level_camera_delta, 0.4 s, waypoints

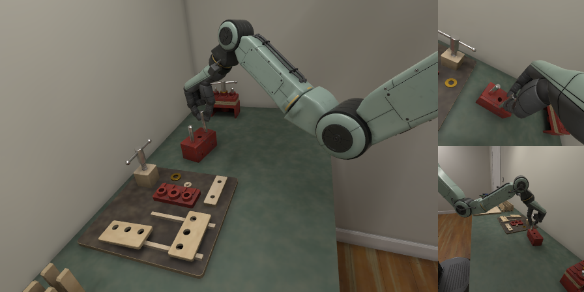R -81 335 701, 1 100 -1, -85 1 52, 0, tips 19 44 148, 21 71 150, 8 54 76, -13 51 67. Base. Camera 1302, -5 54 84, 100 9 0

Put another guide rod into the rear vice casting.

R495519547501500501500t501515496i502486495m500500500r500500500 B500500500
